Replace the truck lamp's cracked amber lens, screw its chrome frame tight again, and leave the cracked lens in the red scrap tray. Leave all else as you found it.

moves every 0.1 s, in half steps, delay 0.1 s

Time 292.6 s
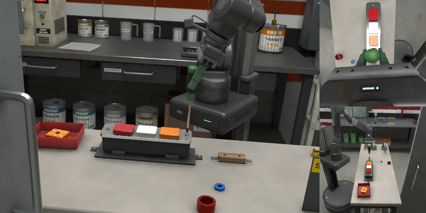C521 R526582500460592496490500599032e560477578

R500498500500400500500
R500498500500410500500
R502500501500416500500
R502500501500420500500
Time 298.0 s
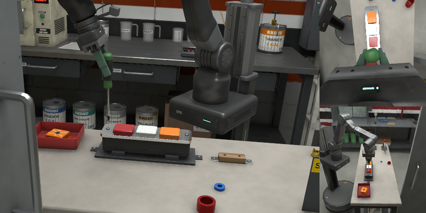C521 R468578505540592498494500400032e516493559

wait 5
R501498503
hold
hold
hold
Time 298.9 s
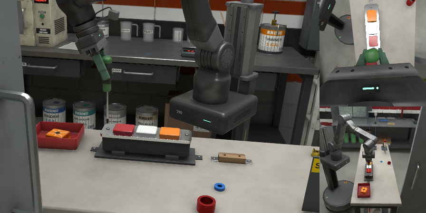C521 R468579505540592498494500400032e515493559

hold
hold
R504498501
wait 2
R502498501
hold
R502500501
R502508501
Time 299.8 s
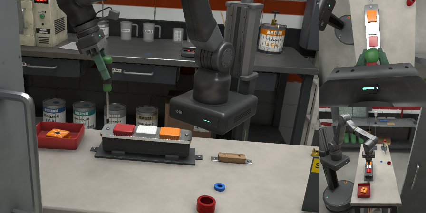C521 R468579505540592498494500400032e515493559

R503516499
R504516499
R504510501
R501510503
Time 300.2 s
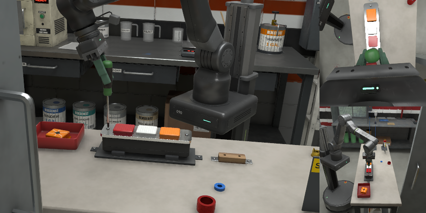C521 R469583505540592498494500400032e515494558

R499512502
R502508501498500499500
hold
hold
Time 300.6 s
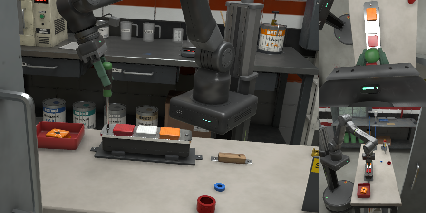C521 R468584505540592497494500400032e514494557

R502506501500512500500
R502506501500528500500
R502506501498542499500
R502506501500554500500
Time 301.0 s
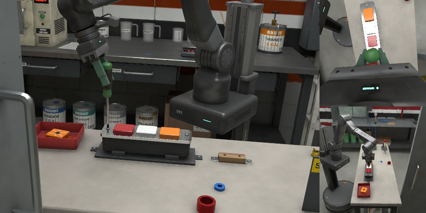C521 R468584505539592493482500402032e515494558

R503506499500552500500
R503506499500540500500
R503506499500526500500
hold
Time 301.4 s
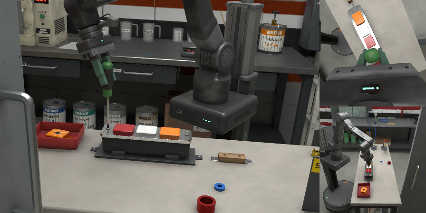C521 R468584505535592481455499411032e517490563

hold
R500506500500528500500
R500506500500546500500
R502506501500536500500
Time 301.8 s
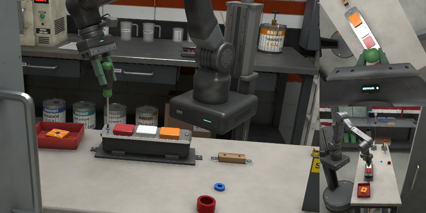C521 R468584505533592477444500417032e518489564

hold
hold
hold
R502496501
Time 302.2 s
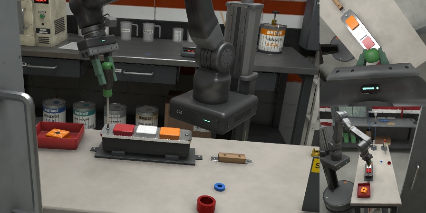C521 R468584504531592475438500422032e519488566

R502486501500510500500
R502472501500520500500
R498456499500530500500
R490434486508540509500
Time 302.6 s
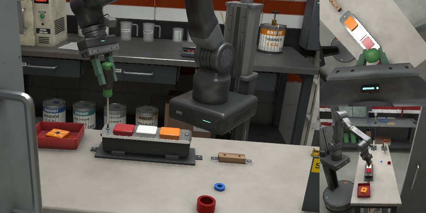C521 R468582504529592473432500427032e521488567

R480450472520536517500
R467488447535512528500
R456520435547488536500
R456540435550476541500
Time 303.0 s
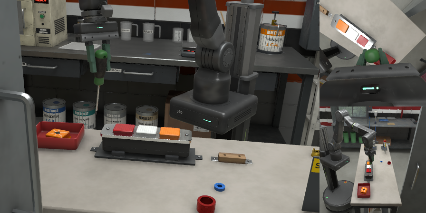C521 R462574496509599488421500439032e524487564

R459550445548474545500
R459560457547474549500
R458568467547472551500
R455576477544472552500
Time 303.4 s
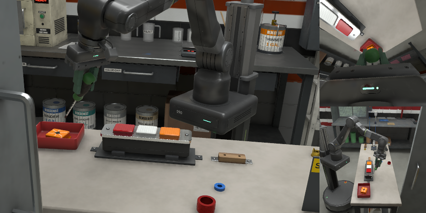C521 R452586484474594523433500425032e523501542

R450582486539472555500
R442590496537472556500
R440598504535474555500
R445608507527478547500
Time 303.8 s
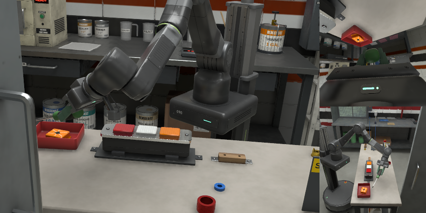C521 R441604481435566538449499414032e522515526

R456612511519482533500
R475604511511490518500
R491588508
R499560504
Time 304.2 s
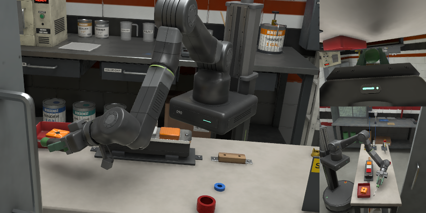C521 R433626482419546537458500409032e515534517

R501538504
R501526504
R501520503500500500524
R501510503
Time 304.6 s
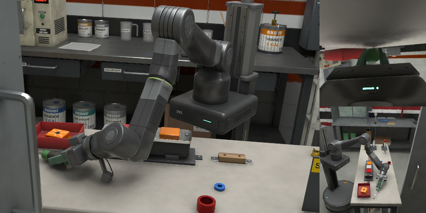C521 R433635482419546537458500409032e513541514

hold
R499498502
hold
hold
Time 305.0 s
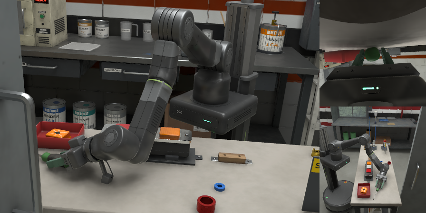C521 R433636482419546537458500409056e513543514

hold
hold
R501500503494500487500
R501502503488500473500
R501500503480500458500
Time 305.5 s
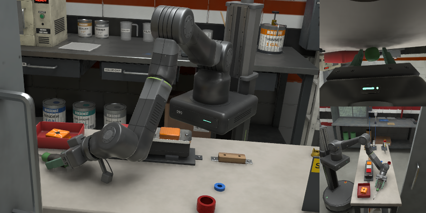C521 R433636482422552536458500409056e512541514

R502502501477502448500
R503500499479502455500
R503500499485500470460
R502498501492500485460
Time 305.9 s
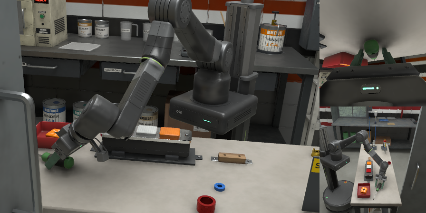C521 R433637482444579526458500409056e510532520

R501498503497500495460
hold
R501498503500500500460
R501498503500500500467
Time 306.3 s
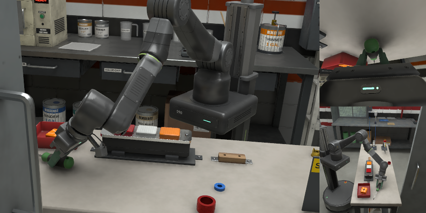C521 R433637482448582524458500409033e509531522

hold
hold
R499488504500490500500
R498478508500476500500
R493482515500454500500
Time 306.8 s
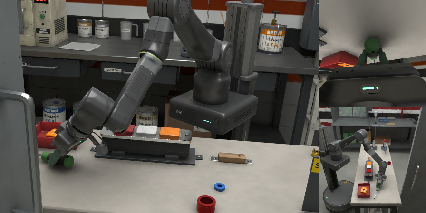C521 R433635482447582521463500407032e509529522

R489492520500436500500
R491496522500430500500
R494500519498434499500
R498510512498454499500
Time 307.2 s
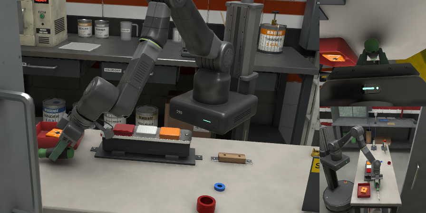C521 R431634486443582495509501400032e507519532

R502518507500476500518
R501512503500490500500
hold
R501498503
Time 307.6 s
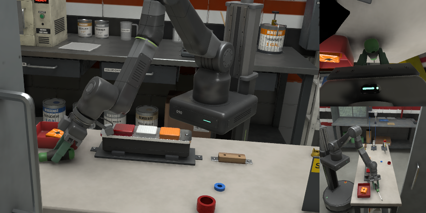C521 R431637487445582485526500403032e503518536

hold
hold
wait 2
R502476501
R501452503
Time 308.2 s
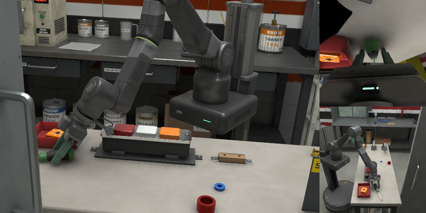C521 R431637487445582485526500403050e503518536

R504428506499500502500
R508416509
R517410514499500504500
R526412523498500506540
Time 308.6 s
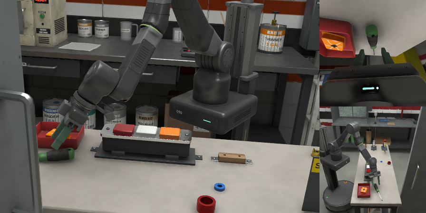C521 R431623488444582485526500403050e509509541

R540412538498500508540
R548416547499500508540
R541438543499500508540
R529462528498502506540
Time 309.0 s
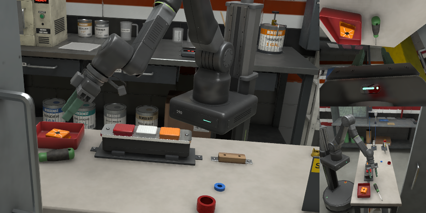C521 R439604496440578484526500403052e520495552

R514484515499502502536
hold
hold
R502498501
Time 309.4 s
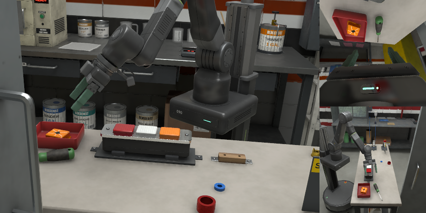C521 R443599499438577484525500403092e523491557

hold
hold
hold
hold
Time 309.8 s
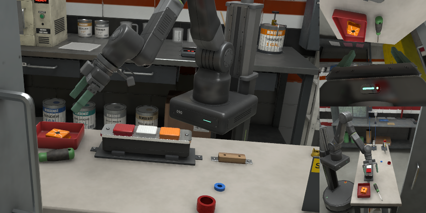C521 R443599499438577484525500403110e523491557

hold
hold
hold
hold
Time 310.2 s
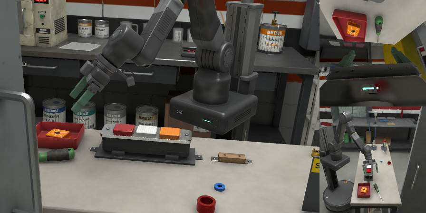C521 R443599499438577484525500403110e523491557

hold
hold
hold
hold
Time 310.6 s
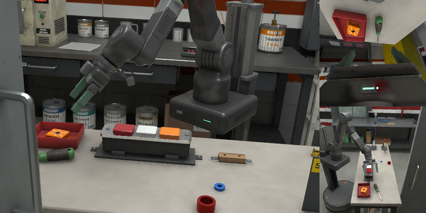C521 R443599499438577484525500403110e523491557

done
